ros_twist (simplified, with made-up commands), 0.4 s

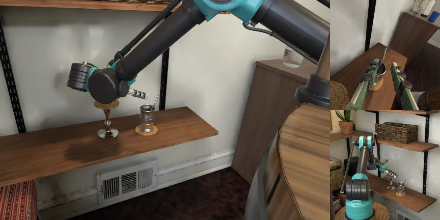R 289 685 190, 88 -19 -44, -17 -98 9, 32. Camera -383 178 549, 77 45 -45, 53 -85 7

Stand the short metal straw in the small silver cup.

twist: {linear: {x: -0.032, y: 0.006, z: 0.023}, angular: {x: 0.00, y: 0.00, z: 0.00}}
gripper: {position: 0.032}
